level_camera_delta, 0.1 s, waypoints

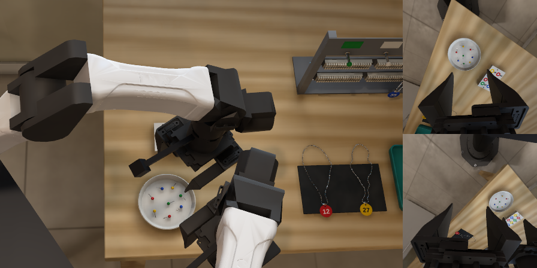R 110 991 192, 0 100 -1, -62 1 78, 75. L 65 1050 366, -8 100 -4, -63 -2 78, 75. Camera 1160, 10 92 39, 99 -11 0

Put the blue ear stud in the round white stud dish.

R500500500 L487488517504500498500
